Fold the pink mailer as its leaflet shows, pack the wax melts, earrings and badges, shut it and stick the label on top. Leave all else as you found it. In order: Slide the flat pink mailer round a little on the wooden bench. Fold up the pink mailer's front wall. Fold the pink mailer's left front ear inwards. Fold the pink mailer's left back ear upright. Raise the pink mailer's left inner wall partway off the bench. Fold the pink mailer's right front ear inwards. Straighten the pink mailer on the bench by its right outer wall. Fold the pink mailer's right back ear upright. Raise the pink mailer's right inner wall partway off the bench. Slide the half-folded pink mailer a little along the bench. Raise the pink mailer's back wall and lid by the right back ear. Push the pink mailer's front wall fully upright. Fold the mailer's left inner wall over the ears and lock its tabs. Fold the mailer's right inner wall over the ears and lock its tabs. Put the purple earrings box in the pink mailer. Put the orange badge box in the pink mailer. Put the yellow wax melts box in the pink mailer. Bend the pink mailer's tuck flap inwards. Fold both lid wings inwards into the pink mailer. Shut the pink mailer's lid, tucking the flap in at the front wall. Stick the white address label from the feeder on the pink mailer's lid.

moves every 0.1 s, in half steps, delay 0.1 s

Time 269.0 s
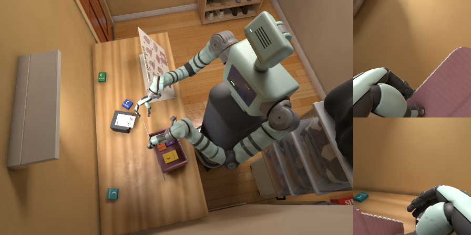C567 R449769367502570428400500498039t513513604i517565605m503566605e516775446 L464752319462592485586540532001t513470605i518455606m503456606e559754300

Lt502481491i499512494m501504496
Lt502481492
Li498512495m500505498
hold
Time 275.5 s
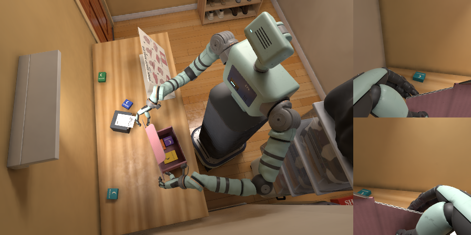C567 R447778356501570428400500499026t513521604i517558605m503560605e518776439 L476776285453569555576500565023t513478604i517444605m503441605e589747271

R503496503t500503500i500497500m500495500 L493506510
Rt500503500i500496500m500495500
Rt500503500i500496500m500495500
Rt500503500i500496500m500495500 Lt500495500i500505500m500505500
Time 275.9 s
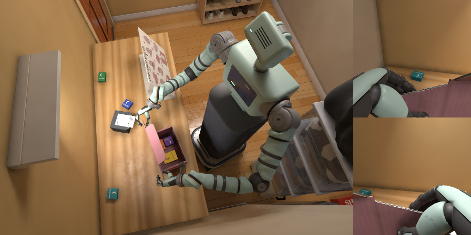C567 R447778357501570428400500499016t513525604i517553605m503553605e518776439 L474778287453570554576500565027t513480605i517441605m503441605e586749273

Rt500503500i500496500m500495500
Rt500504500i500496500m500495500 Lt500495500i500505500m500505500
Ri500496500m500495500 Lt500496500i500505500m500506500
Rt500504500i500496500m500495500 Lt500496500i500505500m500505500
